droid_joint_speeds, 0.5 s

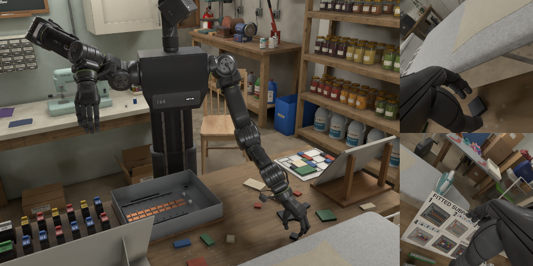R joints -13 128 23 116 100 -51 46, 490 -288 461, 0 0 -100, 100 0 0, 81, tips 13 -10 103, 18 89 104, 3 90 105, -11 90 102, -24 88 86. L joints 23 12 -9 72 -13 -67 49, 590 309 33, 0 0 -100, -76 -65 0, 38, tips 13 -14 105, 20 -65 105, 6 -65 105, -8 -34 56, -18 -33 50. Torso joints 848. Base. Camera 1478 -191 837, -90 19 -41, 22 98 -3

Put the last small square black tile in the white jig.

[0.00, 0.00, 0.00, 0.00, 0.00, 0.00, 0.00, 0.00, 0.000, 0.000, 0.000, 0.000, 0.000, 0.000, 0.000, 0.000, 0.000, 0.000, 0.000, 0.000, 0.000, 0.000, 0.000, 0.02, 0.01, -0.05, -0.11, 0.01, 0.08, 0.08, 0.71, 0.000, -0.014, 0.000, -0.001, 0.012, 0.000, -0.001, 0.011, 0.000, 0.000, 0.000, 0.000, 0.000, 0.000, 0.000, 0.000, 0.000, 0.000, 0.000]
